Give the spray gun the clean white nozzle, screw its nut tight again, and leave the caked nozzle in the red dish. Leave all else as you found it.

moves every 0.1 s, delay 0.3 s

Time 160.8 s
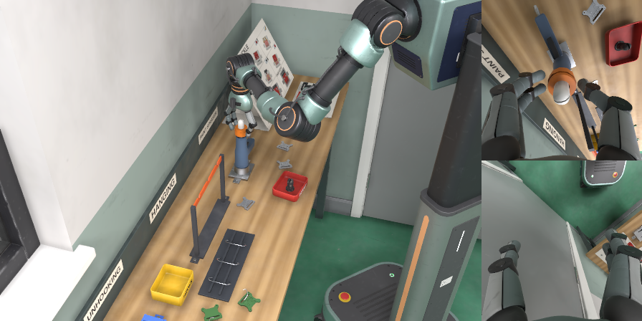C538 R690698718500600500412500453126t500425646i512574647m488574647e744617664 L492755623500600500583500444049t500534645i512467646m488467646e531700554

L500499499500442500500
L500499499500446500500
L501500499500465500500
hold
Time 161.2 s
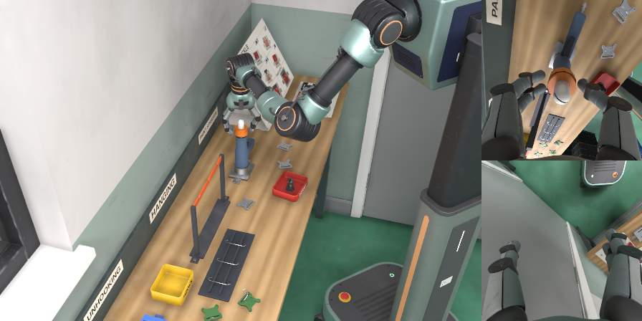C538 R690698718500600500412500453126t500425646i512574647m488574647e744617664 L492755623500600500597500524049t500534645i512467646m488467646e531700554

L500499499501498500500
hold
L500499498
Lt500496500i500504500m500504500
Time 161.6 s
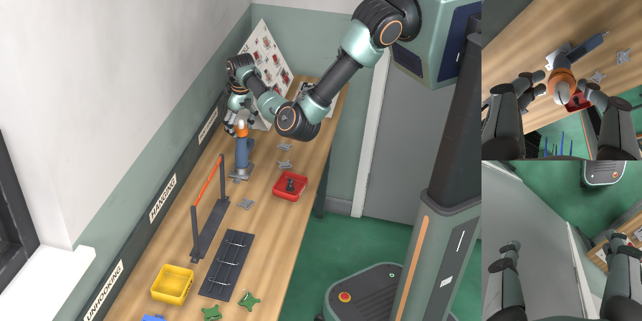C538 R690698718500600500412500453126t500425646i512574647m488574647e744617664 L492755624500600500579500561049t500534645i512467646m488467646e531700554

L500499499500501500500t500488500i500512500m500511500
L500499499500502500500t500488500m500511500
L500500499500504500500t500498500i500501500m500501500
L500500498500505500500t500492497i500503498m500504498
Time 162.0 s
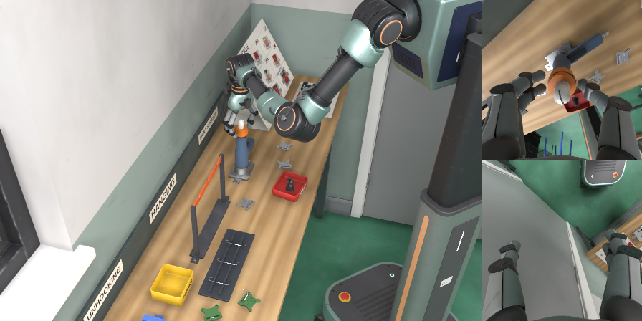C538 R690698718500600500412500453126t500425646i512574647m488574647e744617664 L492755623500600501579500561045t500532645i512469646m488469646e531700553

L500500499500509500500t500483493i500510496m500510496
L499500499500517500500t500479491i500514495m500515495
L499499498500533500500t500480493m500514496
L499499498500547500500t500478492i500516496m500517496
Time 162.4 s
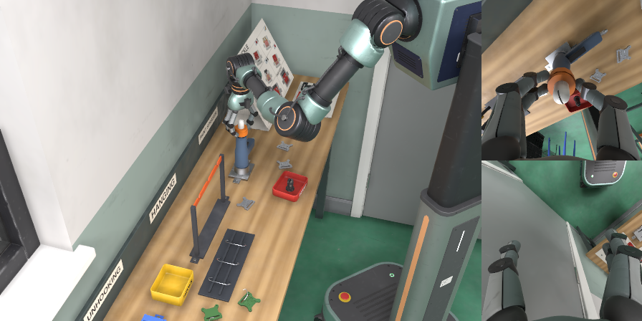C538 R690698718500600500412500453126t500425646i512574647m488574647e744617664 L492755624500600501583500556036t500527645i512474646m488474646e531700554

L499499498500554500500
L499499499500555500500
L499499499501557500500
L499499499501556500500
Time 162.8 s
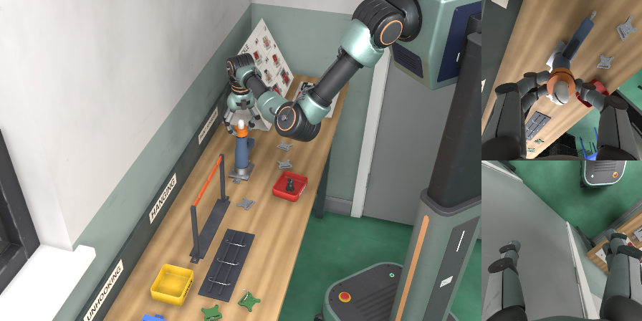C538 R690698718500600500412500453126t500425646i512574647m488574647e744617664 L492755623500600500600500507034t500526645i512475646m488475646e531700554

L499499499500556500500
L499499499500556500500
L499499499500557500500
L500499499500556500500
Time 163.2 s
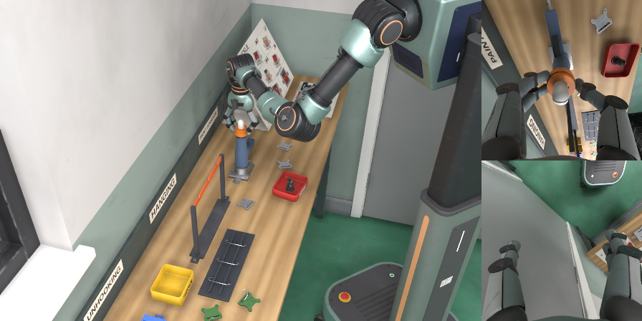C538 R690698718500600500412500453126t500425646i512574647m488574647e744617664 L492755623500600500573500432034t500526645i512475646m488475646e531700554

L500499499500556500500
L500499499500556500500
L500499499500557500500
L500499499500557500500
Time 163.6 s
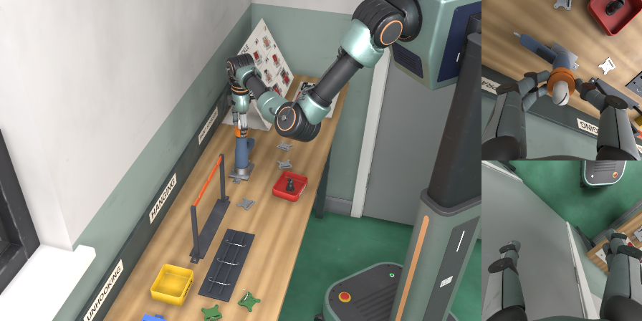C538 R690698718500600500412500453126t500425646i512574647m488574647e744617664 L492755623500600500501500400034t500526645i512475646m488475646e531700554

L500499499500556500500
L501499499500556500500
L501499499500556500500
L501499499500555500500
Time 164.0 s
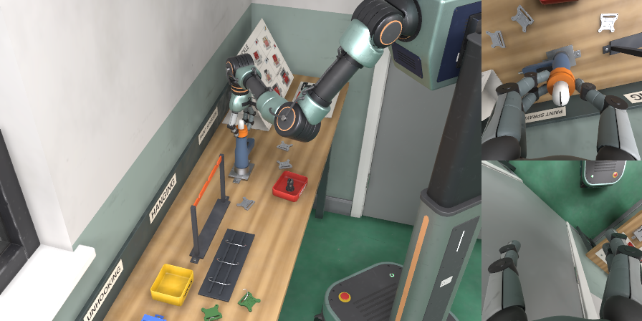C538 R690698718500600500412500453126t500425646i512574647m488574647e744617664 L492755623500600500427500432034t500526645i512475646m488475646e531700554

L501499499500556501500
L501499499500556501500
L501499499500556500500
L501499498500552500500
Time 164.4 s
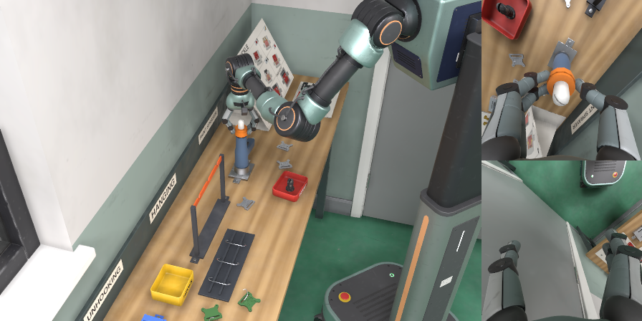C538 R690698718500600500412500453126t500425646i512574647m488574647e744617664 L492755624500600500400500506034t500526645i512475646m488475646e531700554

L501499498501534500500
L500499498500513500500
hold
hold
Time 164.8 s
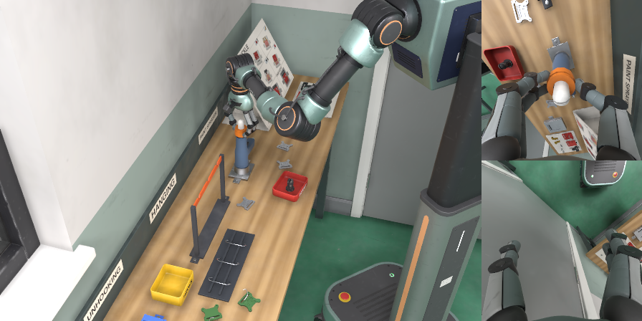C538 R690698718500600500412500453126t500425646i512574647m488574647e744617664 L492756624500600500432500574034t500526645i512475646m488475646e531700554

L501499498501499501500t500483495i500512497m500513496
L501499498501497500500t500494499i500504499m500504499
L501499498500495500500t500501500i500499500m500499500
L500499498500490500500t500502499i500498500m500498500
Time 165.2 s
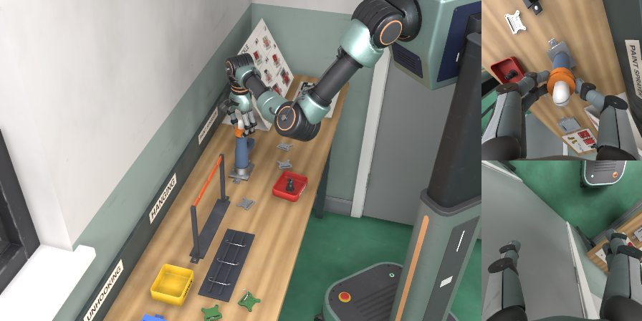C538 R690698718500600500412500453126t500425646i512574647m488574647e744617664 L492756624500600500436500577034t500526645i512475646m488475646e531701554

L500499498500473500500t500502499i500496500m500496500
L500500498500454500500t500503500i500495500m500495500
L500500499500444500500t500504500i500495500m500495500
L500499499500442500500t500504500i500496500
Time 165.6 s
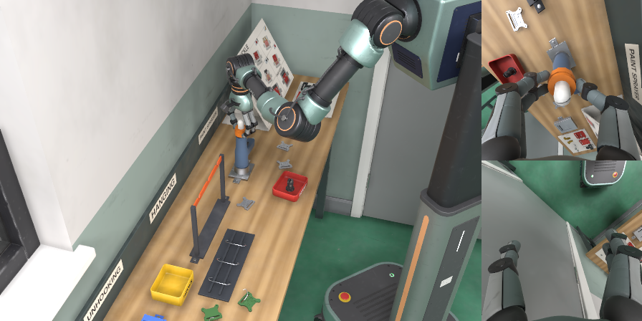C538 R690698718500600500412500453126t500425646i512574647m488574647e744617664 L492755623500600500427500569039t500530645i512474646m488473646e531700554

L500499499500443500500t500502500m500498500
L500499499500442500500
L500499499500442500500t500500501
L500499499500443500500
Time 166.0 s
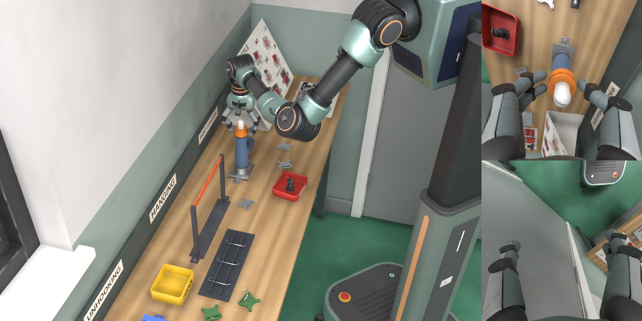C538 R690698718500600500412500453126t500425646i512574647m488574647e744617664 L492756623500600500400500496049t500534645i512468646m488468646e531700554

L500499499500442500500
L500499499500441500500
L500499499500442500500
L501499499500443500500
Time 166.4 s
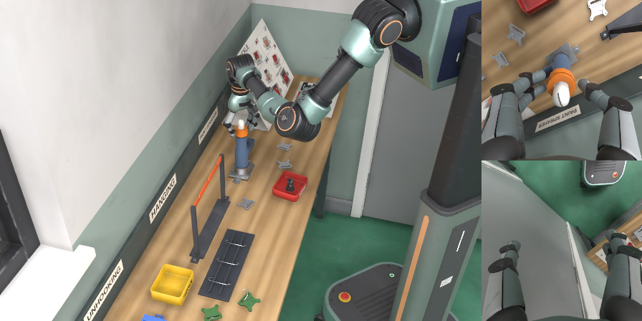C538 R690698718500600500412500453126t500425646i512574647m488574647e744617664 L492755623500600500436500423049t500534646i512468646m488468646e531700554

L501500499500443500500
L500500499500442500500
L500499499500443500500
L500499499501443500500
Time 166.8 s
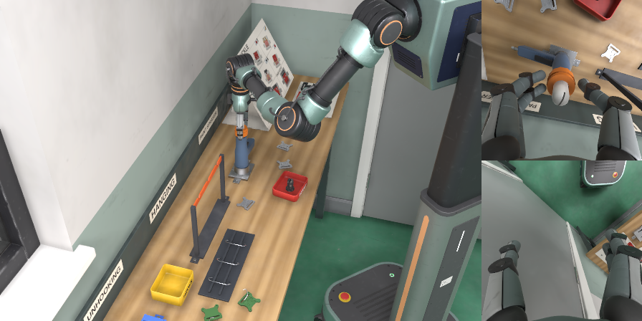C538 R690698718500600500412500453126t500425646i512574647m488574647e744617664 L492755623500600500515500401049t500534646i512468646m488468646e531701554

L500499499501443500500
L500499498500443500500
L500499498500443500500
L500499499500442500500
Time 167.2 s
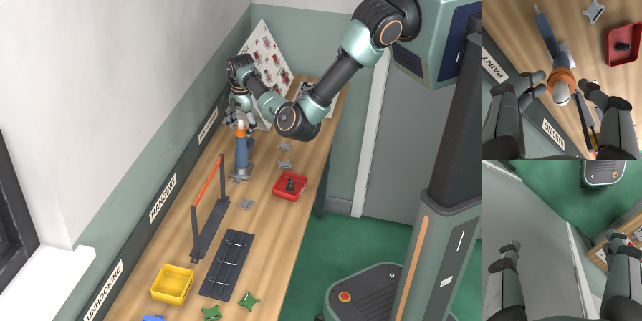C538 R690698718500600500412500453126t500425646i512574647m488574647e744617664 L492756623500600500583500445049t500534646i512468646m488468646e531700553

L500499499500442500500
L500499499500442500500
L500500499500442500500
L501500499500447500500
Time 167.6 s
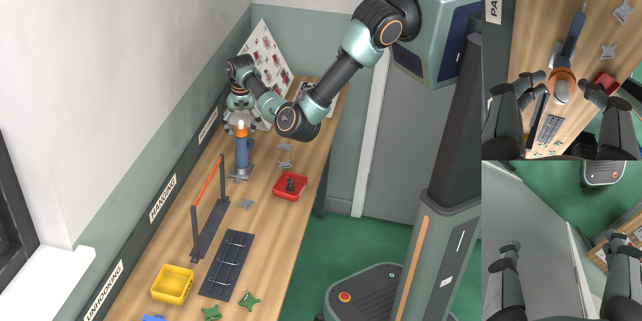C538 R690698718500600500412500453126t500425646i512574647m488574647e744617664 L492755623500600500597500524049t500534646i512468646m488468646e531700553

L501499499500467500500
L500499499500487500500
hold
hold
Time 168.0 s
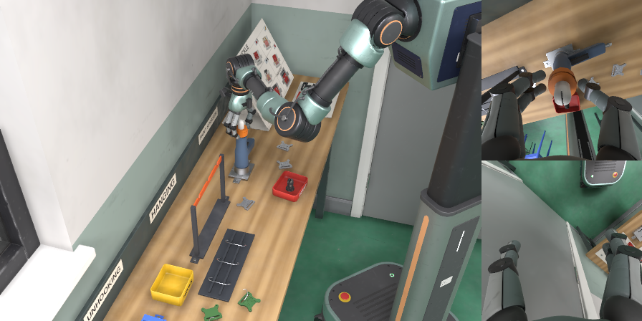C538 R690698718500600500412500453126t500425646i512574647m488574647e744617664 L492756623500600500552500586049t500534646i512468646m488468646e531701554

L500499499500502500500t500495500i500503501m500504501
L500499499500503500500t500488500i500511501m500511501
L501499499500503500500t500488500i500512500m500512500
L500499498500505500500t500498499i500501499m500501499
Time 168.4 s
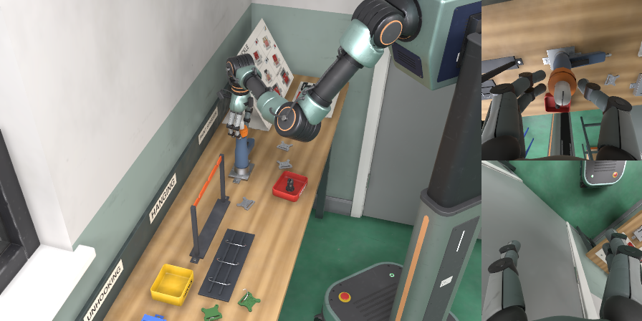C538 R690698718500600500412500453126t500425646i512574647m488574647e744617664 L492756623500600500547500588049t500534646i512468646m488468646e531701554

L500500498500510500500t500491497i500503498m500504498
L500500498500517500500t500482493i500510496m500510496
L500499498500531500500t500478492i500514496m500514496
L500499498500544500500m500513496
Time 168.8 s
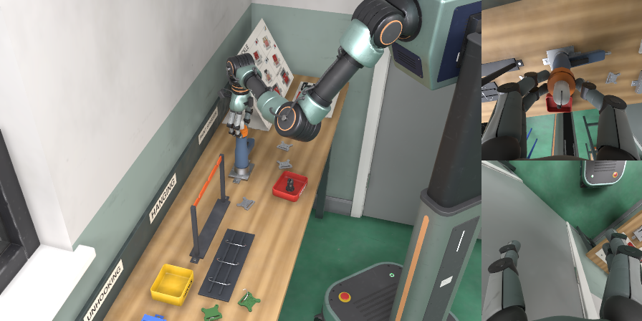C538 R690698718500600500412500453126t500425646i512574647m488574647e744617664 L492755623500600500553500585039t500529646i512473647m488474647e531701554

L500499498500552500500t500477492i500517495m500516495
L499499498501553500500
L499499498501552500500
L499499498500553500500
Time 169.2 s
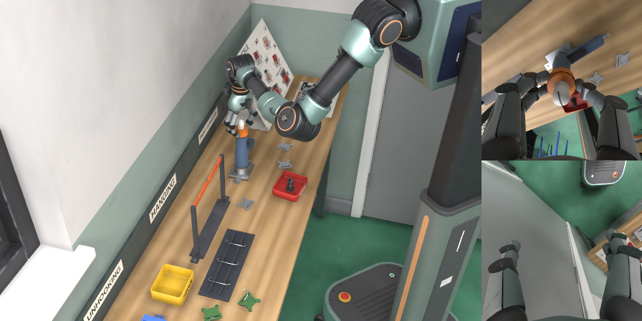C538 R690698718500600500412500453126t500425646i512574647m488574647e744617664 L492756624500600500582500557035t500527645i512474646m488475646e531701554

L499499498500553500500
L500499499500552500500
L500499499500553500500
L500499499500554500500
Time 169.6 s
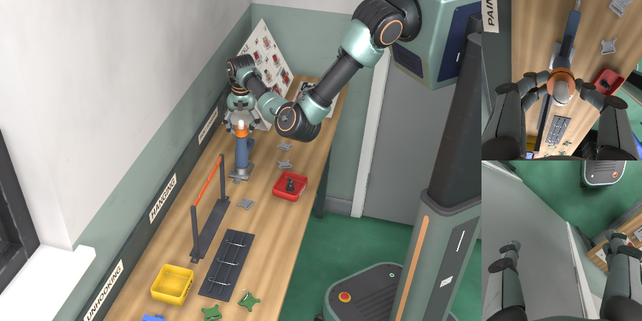C538 R690698718500600500412500453126t500425646i512574647m488574647e744617664 L492756623500600500597500474035t500527645i512474646m488475646e531701554

L500499499500553500500
L500499499500554500500
L500498499500552500500
L500498499500552500500
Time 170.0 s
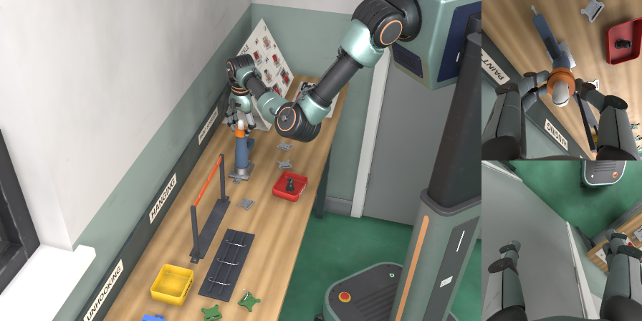C538 R690698718500600500412500453126t500425646i512574647m488574647e744617664 L492756623500600500551500414035t500527645i512474646m488475646e531701554

L500499499500553500500
L501499499500554500500
L501498499500553500500
L501498499500552500500
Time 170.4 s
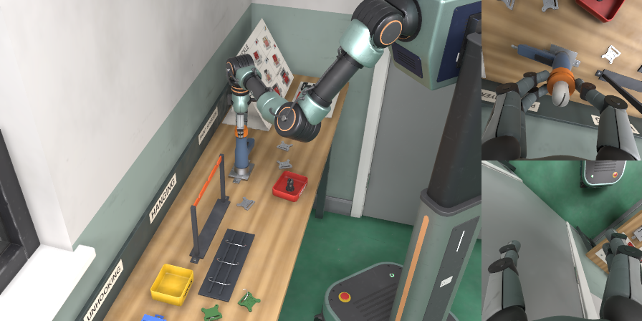C538 R690698718500600500412500453126t500425646i512574647m488574647e744617664 L492756623500600500477500403035t500527645i512474646m488475646e531701554

L501499498500553500500
L501499498500551500500
L501498498500539500500
L501498498500527500500
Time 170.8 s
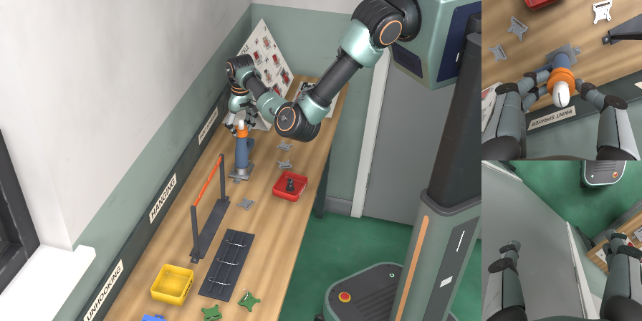C538 R690698718500600500412500453126t500425646i512574647m488574647e744617664 L492756623500600500416500446035t500527645i512474646m488475646e531701554

L501498498500519500500
L501498498500518500500
L501498498500518500500
L501498498500518501500
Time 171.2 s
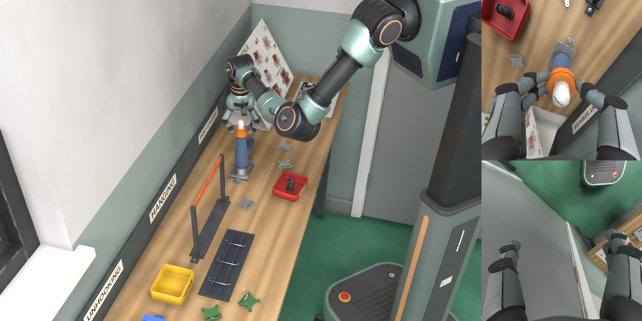C538 R690698718500600500412500453126t500425646i512574647m488574647e744617664 L492756624500600500400500495035t500527645i512474646m488475646e531701554

L501498498500518501500
L501498498500517500500
L501498498500513500500
L501498498500509500500
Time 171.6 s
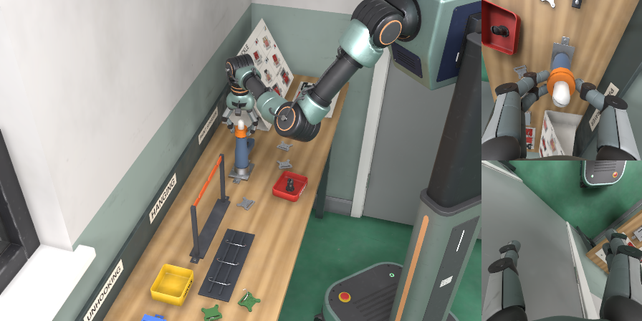C538 R690698718500600500412500453126t500425646i512574647m488574647e745617664 L492756624500600500402500521035t500527645i512474646m488475646e531701554

L501498498500507500500
L501498498500506500500
L501499499500500500500
hold
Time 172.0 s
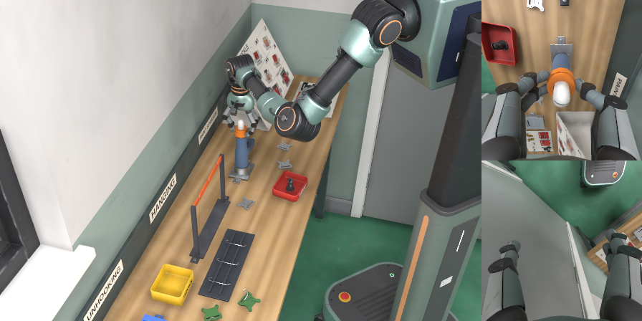C538 R690698718500600500412500453126t500425646i512574647m488574647e744617664 L492756624500600500407500537034t500527645i512475646m488475646e531701554

hold
hold
hold
Lt500479493i500515496m500515496
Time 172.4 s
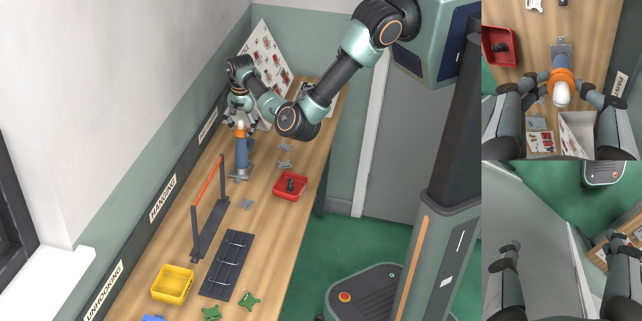C538 R690698718500600500412500453126t500425646i512574647m488574647e744617664 L492756624500600500407500538034t500527645i512475646m488475646e531701554

L501499499500501500500t500489497i500508498m500507498
L501499499500502500500t500501500i500500501m500499500
L501498499t500502500i500498500m500498500
L500497499t500502500i500497500m500497500
L500495499t500503500i500496500m500496500
L500491499t500508500i500492500m500491500
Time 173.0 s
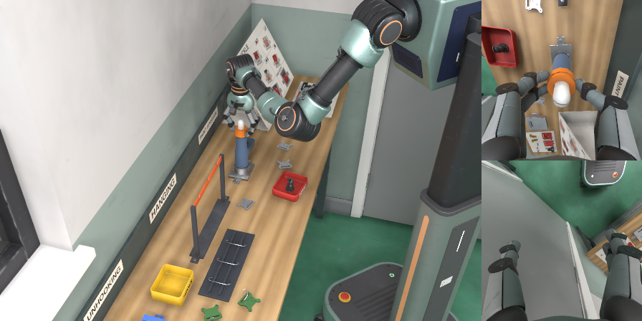C538 R690698718500600500412500453126t500425646i512574647m488574647e744617664 L492756624500600500408500539038t500529645i512474647m488474646e531701554

L500484498t500514500i500486500m500486500
L500477498500499500500m500488500
L501472498501499501500m500492500
L503470498501498502500i500496500
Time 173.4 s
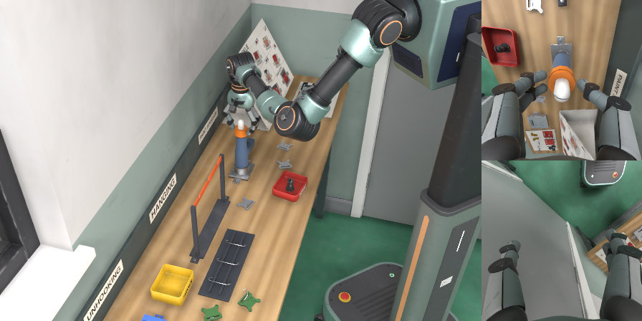C538 R690698718500600500412500453126t500425646i512574647m488574647e744617664 L492752624500600500408500539054t500537645i512466647m488465646e530700554

L509474497502497506500
L516478495503496510500
L524485493504495515500
L529489493505494518500
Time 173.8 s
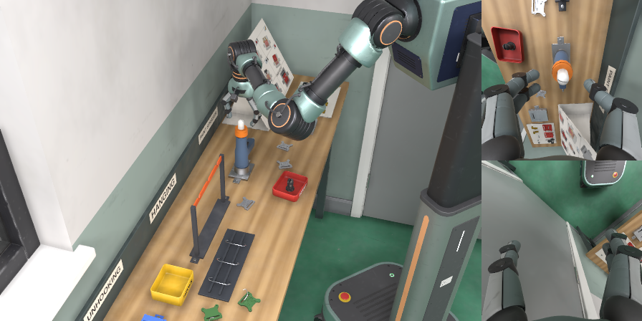C538 R690698718500600500412500453126t500425646i512574647m488574647e744617664 L493741623495600502407495537069t500544645i512458646m488458646e526696550

L530493494505493518500
L526495494505493516500
L519497495504495512500
L511498496502497508500
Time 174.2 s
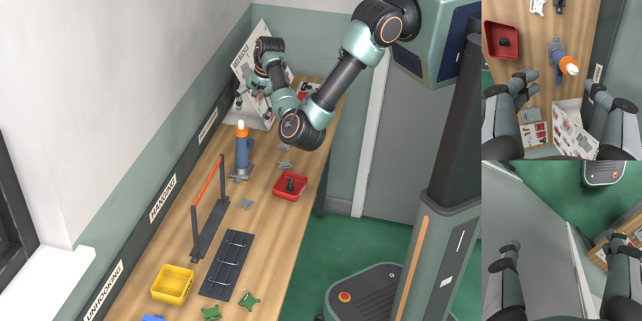C538 R690698718500600500412500453126t500425646i512574647m488574647e744617664 L504736621471596507409471528069t500544645i512457647m488458646e538703543

L504499497501499504500
L501499498500500502500
L499500499
hold
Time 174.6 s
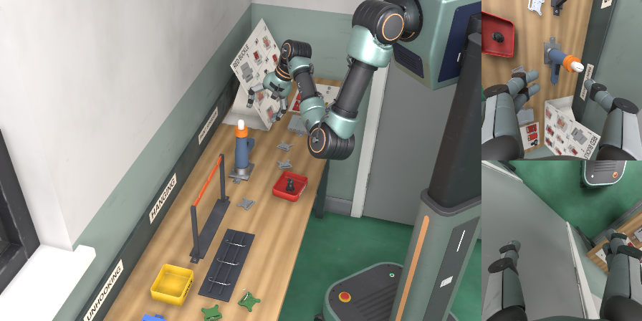C538 R690698718500600500412500453126t500425646i512574647m488574647e744617664 L510735620459591509412458522069t500544645i512457647m488458646e553709543

hold
hold
hold
hold
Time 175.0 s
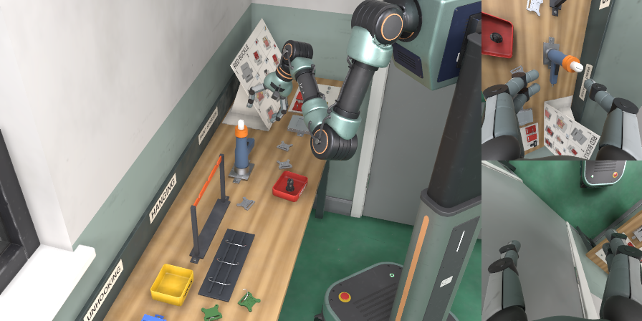C538 R690698718500600500412500453126t500425646i512574647m488574647e744617664 L509735620458590508412457522069t500544645i512457647m488458646e554710544

hold
hold
hold
hold
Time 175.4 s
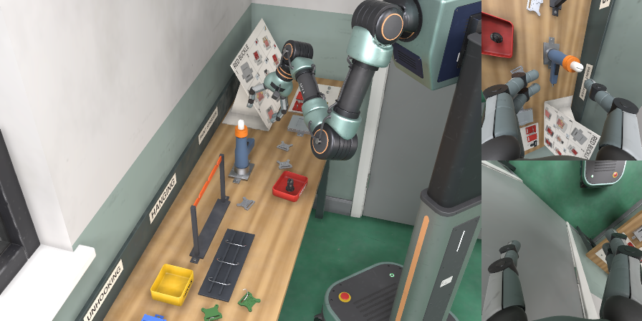C538 R690698718500600500412500453126t500425646i512574647m488574647e744617664 L509735620458590508412457522069t500544645i512457647m488458646e554710544

hold
hold
hold
hold
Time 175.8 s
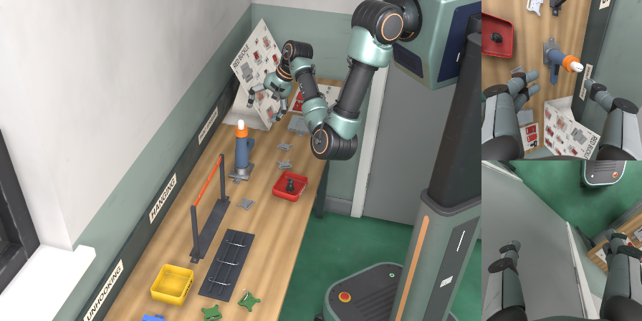C538 R690698718500600500412500453126t500425646i512574647m488574647e744617664 L509735620458590508412457522069t500544645i512457647m488458646e554710544

done
